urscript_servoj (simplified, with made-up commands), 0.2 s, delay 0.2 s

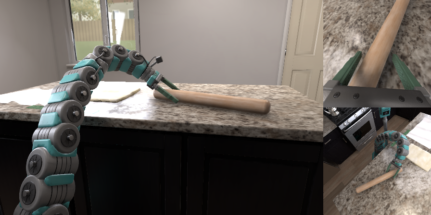R joints -27 9 -7 9 -38 32 -104, 643 161 942, 64 -48 -60, -71 -68 -21, 80. Torso joints 203. Camera 99 -583 1150, 51 82 -27, 85 -53 -1
servoj([-0.4696, 0.1492, -0.1146, 0.1636, -0.6547, 0.5498, -1.8106])
rq_move(0)
set_torso([0.203])

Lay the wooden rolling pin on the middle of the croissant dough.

servoj([-0.4707, 0.1488, -0.1130, 0.1635, -0.6522, 0.5495, -1.8081])
rq_move(138)
